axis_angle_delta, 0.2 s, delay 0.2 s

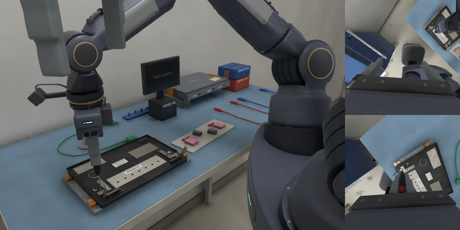R 502 57 125, 1 0 -100, 47 -88 1, 15. L 366 256 391, 0 0 -100, 0 -100 0, 110. Base. Camera 230 501 435, 20 -89 -40, -98 -21 -2

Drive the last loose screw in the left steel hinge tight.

right position: 0.0 0.0 -0.2; rotation: 0.01 0.00 -1.00 50.9; gripper: 0.0
left position: 0.0 0.0 0.0; rotation: 0.51 -0.85 -0.10 0.1
base: 0.0 0.0 0.0
